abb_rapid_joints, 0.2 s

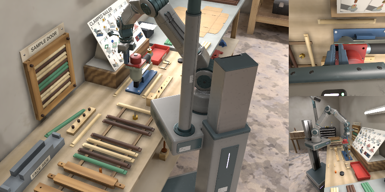R joints -57 35 -37 105 27 49 -45, 492 241 190, 0 0 -100, 79 -62 0, 7. Torso joints 533. Base. Camera -1114 654 1179, 77 -24 -59, -31 -95 -1
MoveAbsJ [-57.2,34.8,-37.2,105.3,27.3,49.2,-45.2], vmax, fine, tool0;
g_MoveTo 7.1;
Set_torso [532.6];
Set_base [0.0,0.0,0.0];

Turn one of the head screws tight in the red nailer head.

MoveAbsJ [-57.3,34.9,-37.4,105.2,27.5,49.2,-44.1], vmax, fine, tool0;
g_MoveTo 0.0;
